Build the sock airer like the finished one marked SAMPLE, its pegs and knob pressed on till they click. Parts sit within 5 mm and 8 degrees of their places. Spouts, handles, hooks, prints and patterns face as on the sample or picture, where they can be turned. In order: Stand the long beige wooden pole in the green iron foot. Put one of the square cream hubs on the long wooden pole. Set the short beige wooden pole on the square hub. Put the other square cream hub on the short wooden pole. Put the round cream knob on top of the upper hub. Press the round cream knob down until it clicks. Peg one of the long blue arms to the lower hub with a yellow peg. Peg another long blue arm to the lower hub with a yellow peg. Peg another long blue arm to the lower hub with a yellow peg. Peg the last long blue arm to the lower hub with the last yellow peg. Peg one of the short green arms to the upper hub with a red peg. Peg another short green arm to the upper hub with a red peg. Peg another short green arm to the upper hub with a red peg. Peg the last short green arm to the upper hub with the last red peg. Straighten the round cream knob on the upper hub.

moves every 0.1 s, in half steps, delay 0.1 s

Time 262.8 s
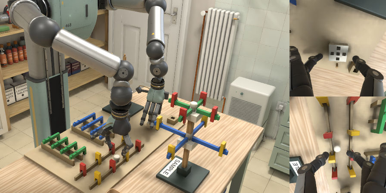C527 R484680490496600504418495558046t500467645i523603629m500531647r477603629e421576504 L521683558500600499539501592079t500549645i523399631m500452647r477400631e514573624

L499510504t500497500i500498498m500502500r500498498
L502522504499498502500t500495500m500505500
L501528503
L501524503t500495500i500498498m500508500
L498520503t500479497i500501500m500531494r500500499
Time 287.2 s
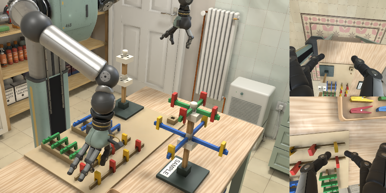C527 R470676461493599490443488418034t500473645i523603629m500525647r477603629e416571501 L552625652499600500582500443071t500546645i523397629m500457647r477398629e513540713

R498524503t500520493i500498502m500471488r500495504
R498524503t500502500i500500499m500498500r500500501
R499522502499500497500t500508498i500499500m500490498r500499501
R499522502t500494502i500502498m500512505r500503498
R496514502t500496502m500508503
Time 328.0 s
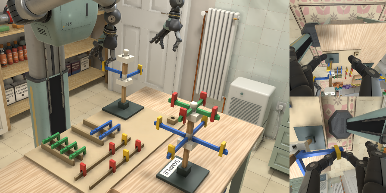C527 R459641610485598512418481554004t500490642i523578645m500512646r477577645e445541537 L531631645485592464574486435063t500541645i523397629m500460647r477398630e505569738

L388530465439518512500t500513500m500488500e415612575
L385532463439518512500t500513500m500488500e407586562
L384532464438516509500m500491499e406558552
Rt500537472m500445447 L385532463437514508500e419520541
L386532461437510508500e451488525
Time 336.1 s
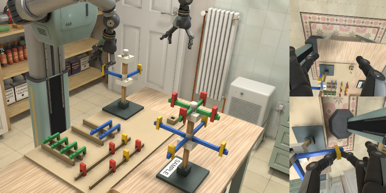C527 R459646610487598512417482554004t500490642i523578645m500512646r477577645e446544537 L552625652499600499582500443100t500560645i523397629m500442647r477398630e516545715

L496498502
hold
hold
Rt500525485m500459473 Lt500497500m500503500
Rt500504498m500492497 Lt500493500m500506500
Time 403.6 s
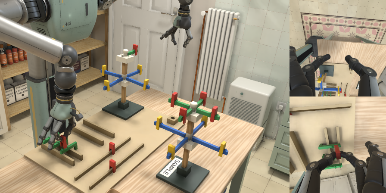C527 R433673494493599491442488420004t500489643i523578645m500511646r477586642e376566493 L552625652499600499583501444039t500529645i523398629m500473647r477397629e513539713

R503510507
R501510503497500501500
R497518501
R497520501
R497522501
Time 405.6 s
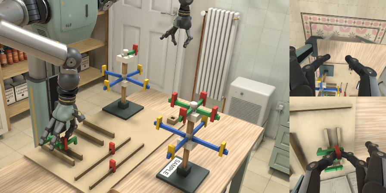C527 R435671497491599487442485420004t500491642i523578645m500512646r477586642e377567493 L552625652499600499583501444039t500529645i523398629m500473647r477397629e513539713

R533422573497498501500e554444513
R536418578e565416522
R536416578e564402534
R535416580499500502500e564406541
R534416579e558414547
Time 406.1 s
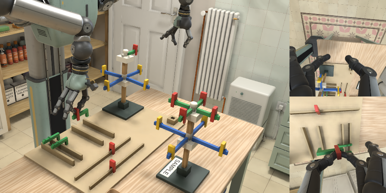C527 R444651516492599486443483420004t500491642i523578645m500512646r477586642e389551497 L552625652499600499583501444039t500529645i523398629m500473647r477397629e513539713

R534416579499498502500e553414553
R535416580e548422557
R535418577500500500500e540422566
R536416578500500500500e535426570
R536418578e531438567
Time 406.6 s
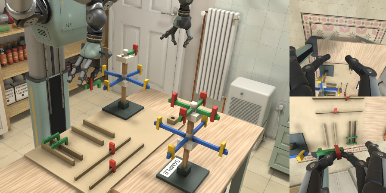C527 R455626540491598484444481419004t500491642i523578645m500512646r477586642e404524516 L552625652499600499583501444039t500529645i523398629m500473647r477397629e513539713

R537420581500498500500e528436580
R537426584498498499500e530442584
R540436590e541460579
R543450597500500500500e550476575
R544472598
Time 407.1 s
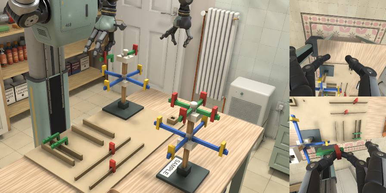C527 R466607564491598482445480419004t500491642i523578645m500512646r477586642e413510538 L552625652499600499583501444039t500529645i523398629m500473647r477397629e513539713

R543492593500498500500
R530510566
R516520540
R503514514
hold
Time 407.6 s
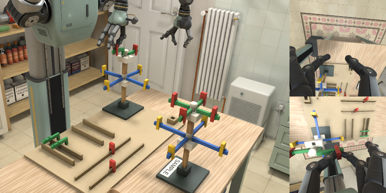C527 R474609580490598482445479419004t500491642i523578645m500512646r477586642e424511549 L553626652499600499583501444039t500529645i523398629m500473647r477397629e513539713

hold
hold
hold
R499500502498500503500
R500502500497502505500
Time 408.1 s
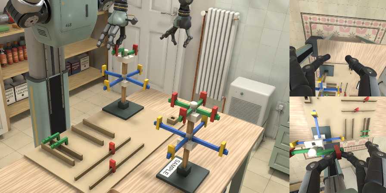C527 R474609580490598481446479419004t500491642i523578645m500512646r477586642e425512549 L552625652499600499583501444039t500529645i523398629m500473647r477397629e513539713

R500502500
R497504501
R494504498
R494504498
R496506499
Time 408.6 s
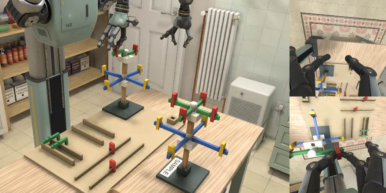C527 R474610580488597481445477420004t500491642i523578645m500512646r477586642e426512550 L552625652499600499583501444039t500529645i523398629m500473647r477397629e513539713

R497508501
hold
hold
hold
hold
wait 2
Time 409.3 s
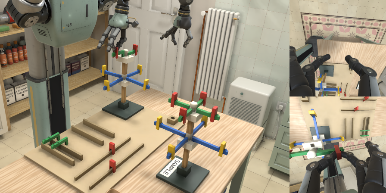C527 R474612580488597481445478419004t500491642i523578645m500512646r477586642e427513550 L552625652499600499583501444039t500529645i523398629m500473647r477397629e513539713

R496500499
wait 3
R498506499499500502500
R498512499
R497514498502498501500
R496514495506496499500
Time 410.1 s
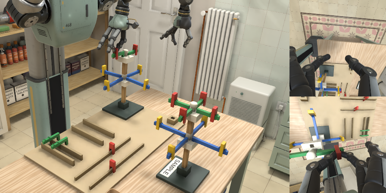C527 R474613580488597480445477420004t500491642i523578645m500512646r477586642e428514550 L552625652499600499583501444039t500529645i523398629m500473647r477397629e513539713

R495510494507496497500
R493508493505496496500
hold
hold
hold
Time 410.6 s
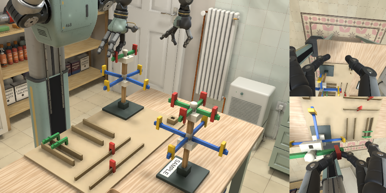C527 R474616579490598484448481417004t500491642i523578645m500512646r477586642e427515546 L552625652499600499583501444039t500529645i523398629m500473647r477397629e513539713

R497500501
hold
hold
hold
hold
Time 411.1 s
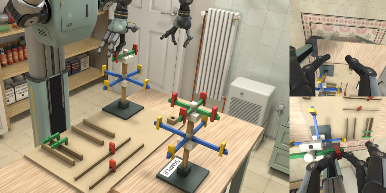C527 R474616579490598484448481417004t500491642i523578645m500512646r477586642e427515546 L552625652499600499583501444039t500529645i523398629m500473647r477397629e513539713

hold
Rt500528482m500454467
Rt500509496m500484494
R497498498t500499500m500499500
Rm500500499
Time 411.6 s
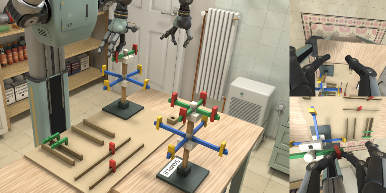C527 R474616579490598484448481417007t500489643i523578645m500514647r477586642e427515546 L552625652499600499583501444039t500529645i523398629m500473647r477397629e513539713

Rt500500499m500500499
Rt500500499
Rt500497500i500502499m500502500r500501499
Rt500491501i500510495m500507500r500507495
Rt500484502i500513493m500512500r500509494
Rt500488502i500517490m500509500r500511492
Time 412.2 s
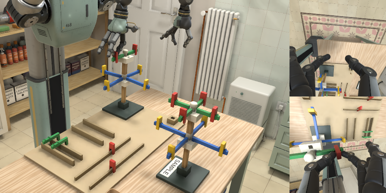C527 R474616579490598484448481417018t500483643i523583642m500519646r477589640e427515546 L552625652499600499583501444039t500529645i523398629m500473647r477397629e513539713

Rm500504500r500509493
Ri500510493
Ri500507494r500507494
hold
Ri500503497r500504496
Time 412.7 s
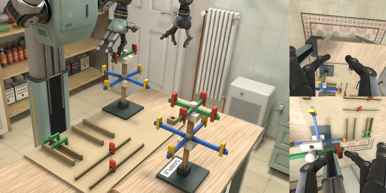C527 R474616579490598484448481417034t500474645i523600631m500525647r477599632e427515546 L552625652499600499583501444039t500529645i523398629m500473647r477397629e513539713

Rr500502498
R496496499i500501499
R496486499
R497474501
R497464501
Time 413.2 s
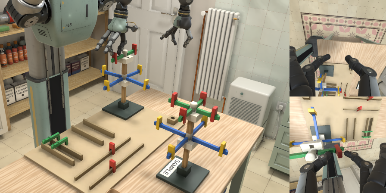C527 R474615579490598484448481417034t500474645i523602629m500525647r477602629e427515546 L552625652499600499583501444039t500529645i523398629m500473647r477397629e513539713

R503462492
R528474459501500498500e492492504
R552494424e505504496
R562512402503502499500e515516489
R558524390
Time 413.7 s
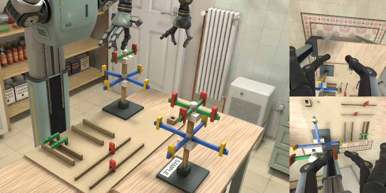C527 R480609571490598484447482417034t500474645i523602629m500525647r477602629e424512546 L552625652499600499583500444039t500529645i523398629m500473647r477397629e513539713

R541540390501500498500
R523554388501500496500
R502566397
R490576401499502497500e505556433
R483580404e500570422
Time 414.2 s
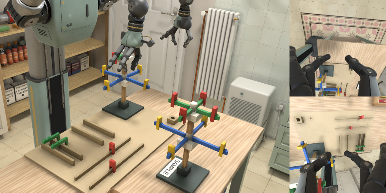C527 R491621541491599486446484417034t500474645i523602629m500525647r477602629e427521536 L552625652499600499583501444039t500529645i523398629m500473647r477397629e513539713

R482582406501500498500e495574426
R482582406501500498500e492572434
R482582406499502497500e490574440
R481582407499502497500e488580443
R481582407501500498500e491582453
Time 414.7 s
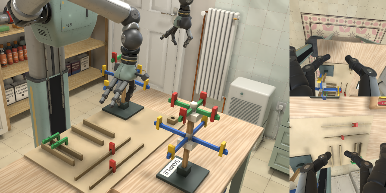C527 R487647512492599487445485418034t500474645i523602629m500525647r477602629e424545514 L552625652499600499583501444039t500529645i523398629m500473647r477397629e513539713

R480584404501500498500e489582459
R483582404e492586466
R484578409499502497500e495578475
R486572418501502496500e497568483
R488556436e500558490
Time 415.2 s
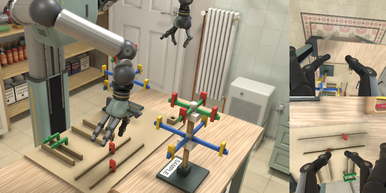C527 R482669486493599489444487418034t500474645i523602629m500525647r477602629e422566505 L552625652499600499583501444039t500529645i523398629m500473647r477397629e513539713

R490536457e504540498
R495514482e508518503
Re506512502
hold
hold
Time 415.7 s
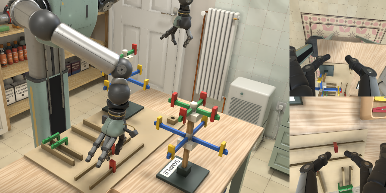C527 R481676478494599489443487418034t500474645i523602629m500525647r477602629e421571504 L552625652499600499583501444039t500529645i523398629m500473647r477397629e513539713

R499512502t500501500m500498500
R499522502502498501500t500504500m500495500
R497526501
R499524502t500504500m500496500
R497522501t500510497i500499501m500484494r500498502
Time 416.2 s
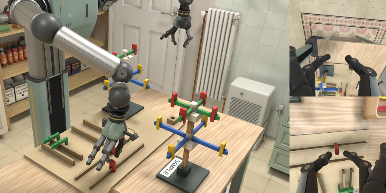C527 R481681478493599490444487418027t500477645i523602629m500521647r477602629e423575505 L552625652499600499583501444039t500529645i523398629m500473647r477397629e513539713

R497516501t500500501i500501500m500499500r500501500
R497510501t500505499i500500501m500493498r500499501
Rt500498502i500501500m500507503r500500499
Rt500498501
Rr500502498
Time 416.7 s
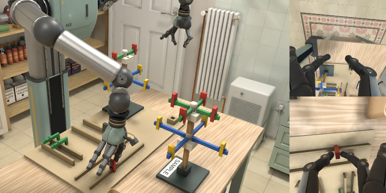C527 R481684478493599489444487418017t500481645i523603629m500516646r477600631e424576505 L552625652499600499583501444039t500529645i523398629m500473647r477397629e513539713

Rr500504496
Rr500504496
hold
R498498503
hold
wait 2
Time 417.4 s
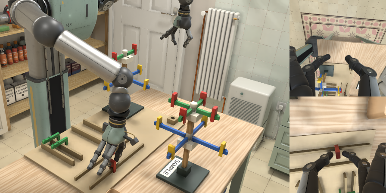C527 R481684478493599489444487418023t500479645i523601630m500519647r477599633e424576505 L552625652499600499583501444039t500529645i523398629m500473647r477397629e513539713

Rt500504500i500501499m500496500r500504497
Rt500505500m500495500
Rt500505500m500495500
Rt500505500m500495500
Rt500505500m500495500
Rt500505500m500495500
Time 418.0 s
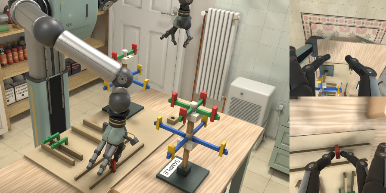C527 R481684478493599489444487418012t500484645i523601631m500514647r477602629e424576505 L552625652499600499583501444039t500529645i523398629m500473647r477397629e513539713

Rt500501500m500499500
Rt500517492i500500499m500474486r500498502
Rt500532480i500497502m500454464r500495504
Rt500541468i500495504m500446445r500494505
R497488501i500495504m500447447r500494505
